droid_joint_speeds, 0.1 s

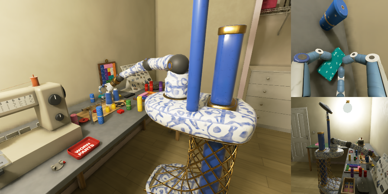R joints 38 91 57 48 -23 24 4, 817 -104 36, 68 35 -64, 68 -63 38, 33, tips 0 -30 133, 14 8 127, -20 17 131. Torso joints 582. Base. Camera -179 728 437, 50 -80 -34, -86 -51 -4

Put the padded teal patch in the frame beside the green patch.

[0.28, -0.65, -0.17, 0.83, 0.09, -0.19, 0.36, 0.87, 0.000, -0.009, 0.010, 0.023, 0.004, 0.017, -0.018, 0.011, 0.011, 0.000, 0.000, 0.000, 0.00]
